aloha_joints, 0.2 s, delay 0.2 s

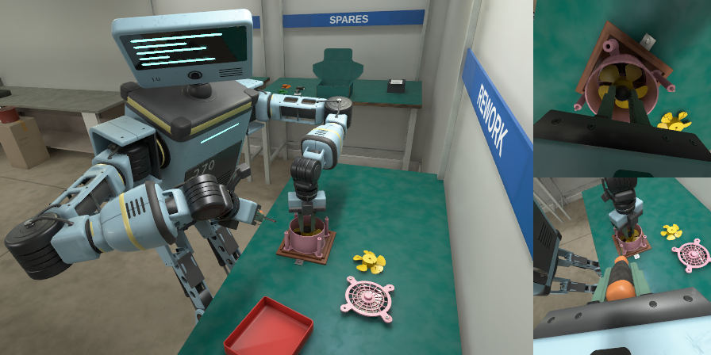R joints 103 68 -74 122 -55 64 -47, 393 -173 258, -6 74 -67, 100 9 0, 30. L joints 109 24 -103 111 -97 78 -149, 410 66 70, 0 1 -100, 83 55 1, 23. Torso joints 448. Base. Camera 853 -707 751, -53 69 -49, 81 58 -6
[1.908, 0.426, -1.792, 1.932, -1.696, 1.368, -2.601, 0.21, 1.797, 1.190, -1.286, 2.122, -0.960, 1.113, -0.828, 0.27, 0.448, 0.000, 0.000, 0.000]

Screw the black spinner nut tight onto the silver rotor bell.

[1.906, 0.426, -1.794, 1.932, -1.699, 1.366, -2.601, 0.39, 1.797, 1.190, -1.287, 2.122, -0.960, 1.112, -0.829, 0.00, 0.448, 0.000, 0.000, 0.000]
